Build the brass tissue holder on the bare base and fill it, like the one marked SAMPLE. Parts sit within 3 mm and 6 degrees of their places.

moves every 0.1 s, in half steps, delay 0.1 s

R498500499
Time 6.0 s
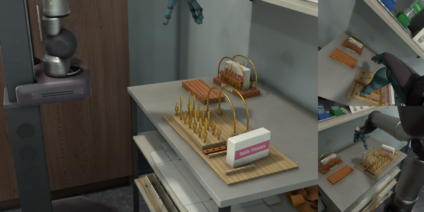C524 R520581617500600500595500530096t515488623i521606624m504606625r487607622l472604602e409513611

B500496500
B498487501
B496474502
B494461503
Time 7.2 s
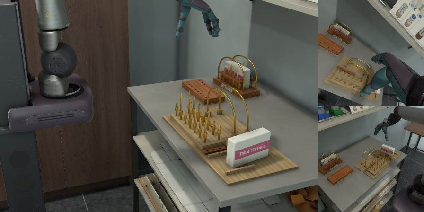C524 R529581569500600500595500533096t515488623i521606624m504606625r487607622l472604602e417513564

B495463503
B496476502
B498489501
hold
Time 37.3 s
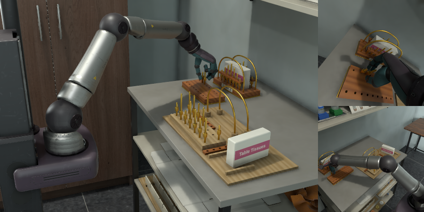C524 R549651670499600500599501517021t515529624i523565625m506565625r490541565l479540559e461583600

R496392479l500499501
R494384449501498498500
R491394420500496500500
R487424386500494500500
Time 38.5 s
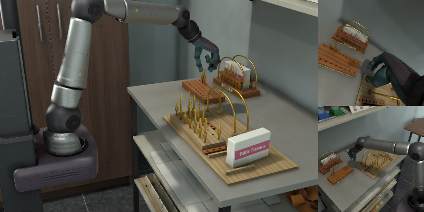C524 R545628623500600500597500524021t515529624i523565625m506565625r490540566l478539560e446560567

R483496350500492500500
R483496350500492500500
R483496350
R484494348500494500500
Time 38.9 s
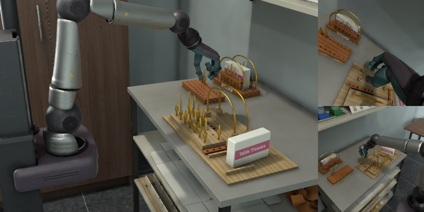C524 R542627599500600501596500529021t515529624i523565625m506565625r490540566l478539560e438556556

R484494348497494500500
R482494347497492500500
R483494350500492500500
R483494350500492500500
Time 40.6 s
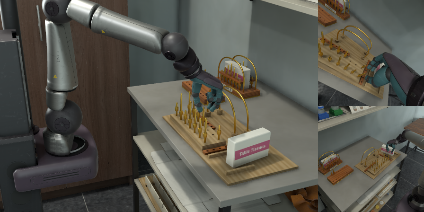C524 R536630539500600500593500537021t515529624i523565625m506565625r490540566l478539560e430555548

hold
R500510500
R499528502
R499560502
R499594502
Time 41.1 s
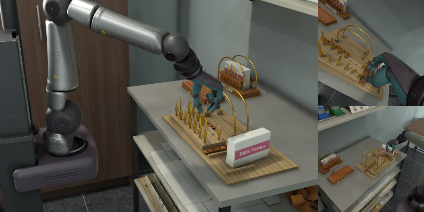C524 R536631539500600500592500538021t515529624i523565625m506565625r490540566l478539560e430555548

R500608500498500499500
R498600499t500501500i500499500m500499500
R498574499t500505500i500495500m500495500
R497546498
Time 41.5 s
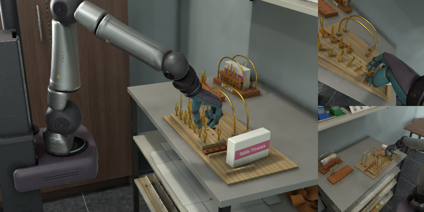C524 R536646539500600500592500538020t515529624i523564625m506565625r490540566l478539560e436556548

R498524499500500500500t500505500i500495500m500495500
Rt500504500i500495500m500495500
Rt500504500i500495500m500495500
Rt500504500i500494500m500494500
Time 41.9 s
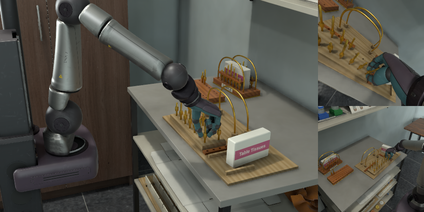C524 R536652539500600500592500538009t515535624i524558626m506559626r490540566l478539560e439556548

Rt500502499i500499499m500499499
Rt501507498i499498499m500498498r500500499l500501499
Rt501512496i499496498m500496497r500500497l501500497
Rt501512496i499495498l501501497
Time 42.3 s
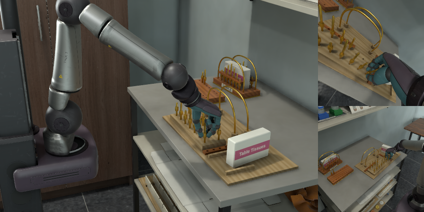C524 R536652539500600500592500538006t515535625i524556626m506557626r490540566l478539559e439556548

Ri499493497m500494497r500500497
R499498502r500500497l501501497
Ri498494498r500500497
Rr500500497l500500498
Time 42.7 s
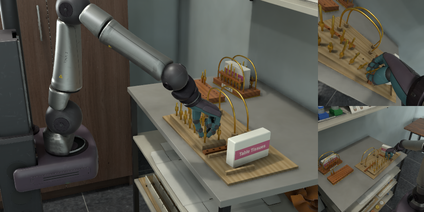C524 R536652539500600500592500538004t515537624i524556625m506556625r490540562l479540556e439556548

Rr500500497l500500498
hold
Rr500501497l500501498
hold
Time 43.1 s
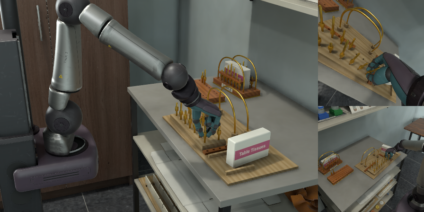C524 R536652539500600500592500538004t515537624i523556625m506556625r490540559l479540553e439556548

R498496499
R498478499r499501499l500501499
R497454500
R499414502
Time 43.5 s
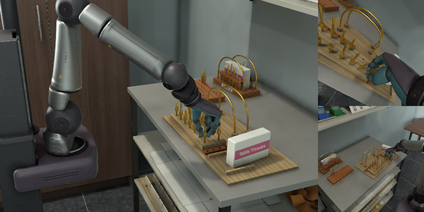C524 R536651539500600500592500538004t515537624i523556625m506556625r490541557l478541552e439556548

R498384509r500502499
R503370532500502500500
R505378562500504500500
R508408600500506500500
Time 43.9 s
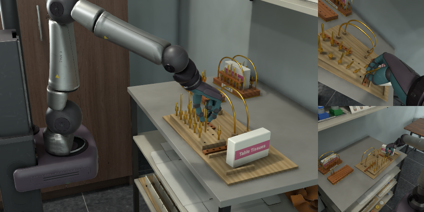C524 R536636541500600500592500538004t515537624i523556625m506556625r490543556l478542551e432555548

R513442627500506500500
R514472645500506500500
R516488652500508500500
R516496655500508500500
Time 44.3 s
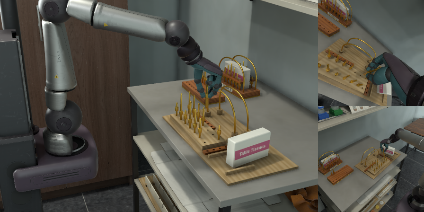C524 R538624561500600499594500535004t515537624i523556625m506556625r490543556l478542551e428555548

R516498655501508498500
R516500655503508500500
R516498655503508500500
R516498655503508500500
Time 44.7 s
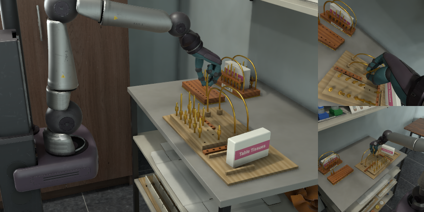C524 R541624582500600499595500532004t515537624i523556625m506556625r490543556l478542551e431555550

R516500655501508498500
R515502653501508498500
R515506653500508500500
R515510653500510500500
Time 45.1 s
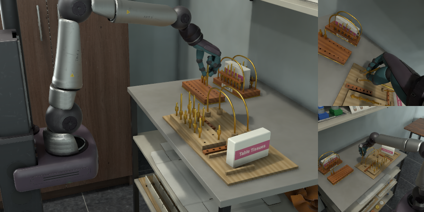C524 R544624606500600500596500528004t515537624i523556625m506556625r490543556l478542551e440557557

R515514653500510500500
R516520652501508498500e552542599
R515524651501508498500e551550603
R516528649501508498500e549558606
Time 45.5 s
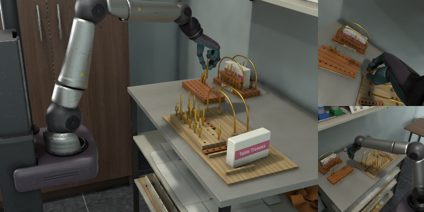C524 R547626631500600499597500523004t515537624i523556625m506556625r490543556l478542551e449562570

R515532646501508498500
R514548632
R511564610501506498500
R507580576
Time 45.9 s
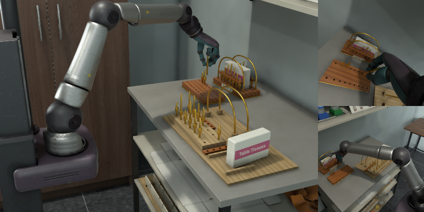C524 R549632654500600499598500519004t515537624i523556625m506556625r490543556l478542551e457571586

R503580545
R500564520
R499540504
hold
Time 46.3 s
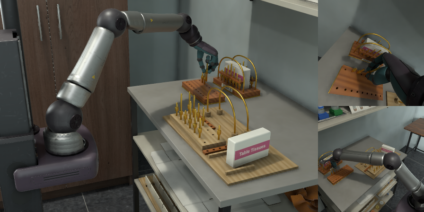C524 R550644664500600500599500517004t515537624i523556625m506556625r490543556l478542551e460578595

hold
hold
hold
hold
hold
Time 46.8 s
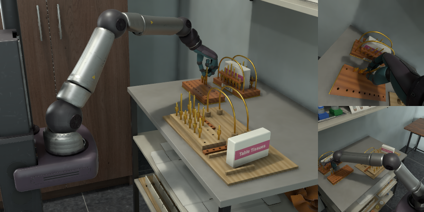C524 R550646664501600500599500517004t515537624i523556625m506556625r490543556l478542551e460579596

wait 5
R500500497
R501502496500500497500
R501504496
R501506496
R500504497501500498500
R501504498
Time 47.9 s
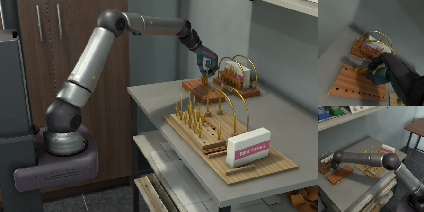C524 R551647664502600499599499517004t515537624i523556625m506556625r490543556l478542551e460579596

R500504497
hold
R500502497
hold
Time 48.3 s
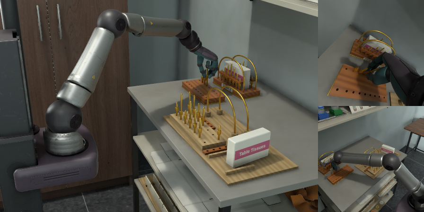C524 R551648664502600500599498517004t515537624i523556625m506556625r490543556l478542551e460579596

hold
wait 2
R497504498
R497512498
R497520498
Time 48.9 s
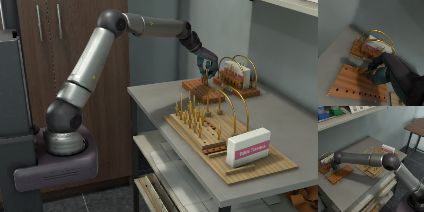C524 R551649664502600500599498517004t515537624i523556625m506556625r490543556l478542551e460579596

R498522499t500508498i500495499m500496499
R498518499t500503499i500498499m500499499
R498512499t500499500i500501500m500501500
Rt500497500i500504500m500503500
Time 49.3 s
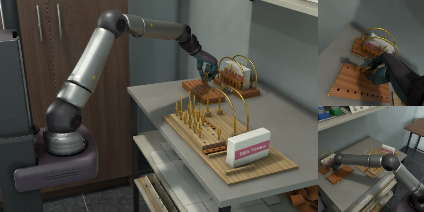C524 R551652664502600500599498517005t515536624i524556625m506557625r490543556l478542551e460580597

Rt500495500i500505500m500505500
Rt500493500i500507500m500507500r500498504l501498502
R500498497t500496500m500505500r500499504l501497503
Ri500503500r500498507l500499504
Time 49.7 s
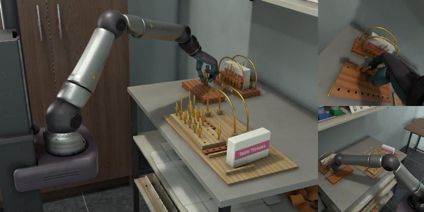C524 R551653664502600500599498517018t515530624i524563625m506563625r490542558l479541552e460580597

Rr500500504l500499503
Rr500500504
Rr500500502l500500502
Rr500500502l500500502
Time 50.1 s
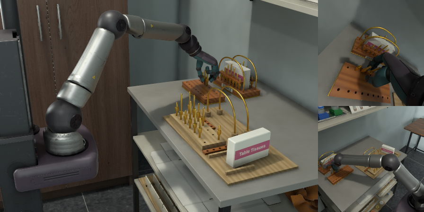C524 R551653664502600500599498517020t515530624i524565625m506565625r490541563l478539556e460580597

Rr500500502
Rl501500502
R500494497r500499501
R500478497l501500502
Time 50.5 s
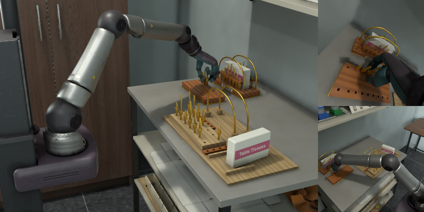C524 R551653664502600500599498517020t515530624i524565625m506565625r490541565l479539558e460580597

R498454499l500500501
R498418499
R496388495
R491380475
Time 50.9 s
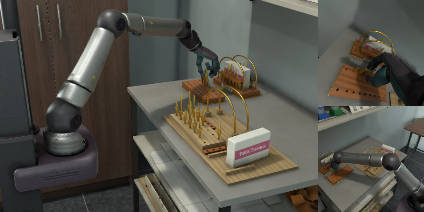C524 R551646664502600500599498517020t515530624i524565625m506565625r490540566l479539559e460579596

R482392451500498500500
R468428417500496500500
R458460388
R448484368500494500500
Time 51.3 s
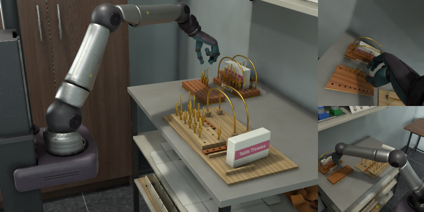C524 R548630657502600500598498518020t515530624i524565625m506565625r490540566l479539559e457573589

R444494357500494503500
R443498352500494503500
R441500351500494503500
R441500351499494502500
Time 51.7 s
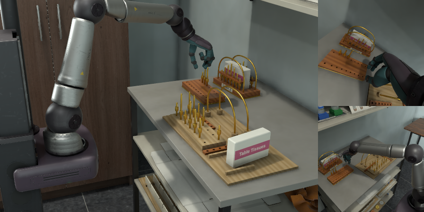C524 R540629635501600501598498521020t515530624i524565625m506565625r490540566l479539559e446562573

R441500351499492502500
R441500351499492502500
R443500349
R441500351499494502500
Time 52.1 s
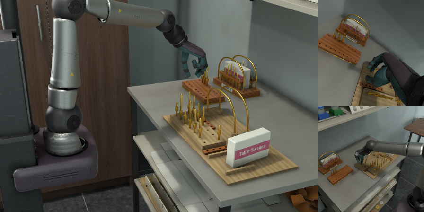C524 R531629612501600500597499525020t515530624i524565625m506565625r490540566l479539559e434556557

R442500353499494502500
R444502363499494502500
R452502379499494502500
R466500413
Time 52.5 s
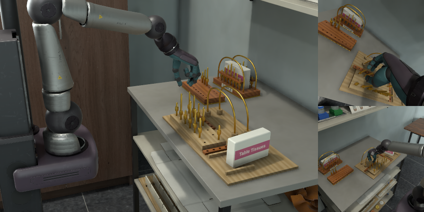C524 R522629590500600500596500528020t515530624i524565625m506565625r490540566l479539559e420555544

R479500446
hold
hold
hold
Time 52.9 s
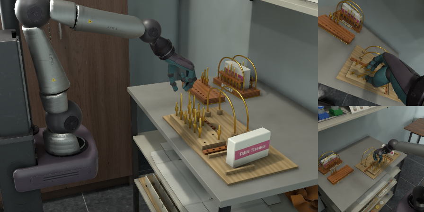C524 R519630581500600500596500529020t515530624i524565625m506565625r490540566l479539559e413556539

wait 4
R500500500
hold
hold
R500518500
R503540500503500500500
R503578500
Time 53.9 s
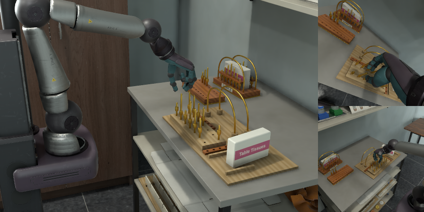C524 R519630581500600500596500529020t515530624i524565625m506565625r490540566l479539559e413556539

R503604500
R500606500
R498590499t500505500i500495500m500495500
R498560499
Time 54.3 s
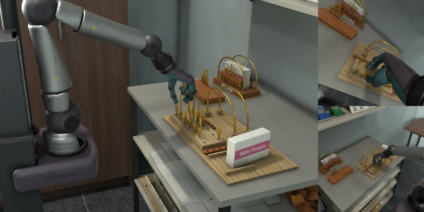C524 R519644581500600501596500529020t515530624i524565625m506565625r490540566l479539559e418555543

R498536499i500494500m500495500
R500516497t500504500i500494500m500494500
Rt500504500i500494500m500495500
Rt500499500i500494500m500499500
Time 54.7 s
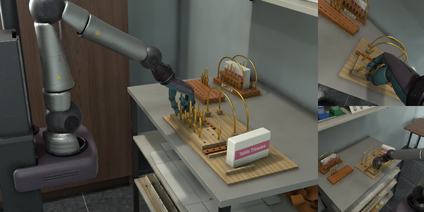C524 R519651581500600501596500529009t515534624i524558626m506559626r490540566l479539559e422555545

Rt500501500m500498499
Rt500506498i499498499m500496498
R500500500t501512497i499498498m500494498r500500497l501500497
R500498500500498500500t501510497m499495498
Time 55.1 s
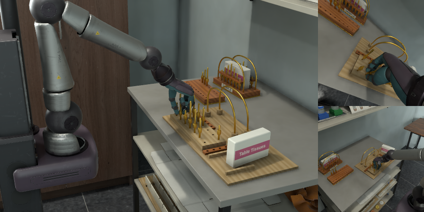C524 R519652581500600501596500529006t515534625i524553626m507557626r490540566l479539559e422555545

R500482500i499497499r500500497
R498462499t500508498m499494498r500500497l501500498
R498424499l500500498
R500394503r500500497l500500498
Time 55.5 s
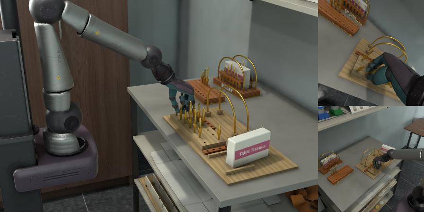C524 R519649581500600501595500530004t516536624i524553625m506557626r490540562l479539556e420555544

R508374519500502500500r500500497l500500498
R516374541
R530402572500504500500t499509497m500494497r500501498l500501498
R541432600500506500500t499510496i499496498r500501498
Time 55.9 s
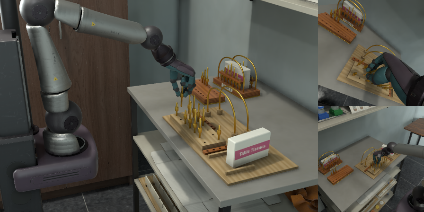C524 R520633584500600501596500530004t516536625i524553625m506557626r490540559l479539554e416556541

R551468621500506500500t499512496m500493496
R556490630500506500500r499501499l500501499
R556508633500506500500r499501499
R555518634501508498500t499507498i500498500m500494498l500501499
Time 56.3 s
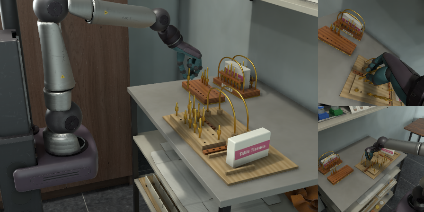C524 R527625600500600500596500527003t515536624i523553625m506557626r490541557l478540552e425555548

R555526631501508498500r500502499
R553532630501508498500
R555534629501506498500t499509497i499497499m500493497e577536603
R553536630501506498500t499508498i499498499
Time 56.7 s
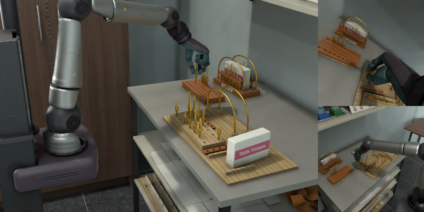C524 R536628621500600500597500523004t515536624i524553625m506557626r490543556l478541551e439557562

R552536629501506498500
R553538627501506498500
R551538623501506498500t499508497
R548542614500506500500
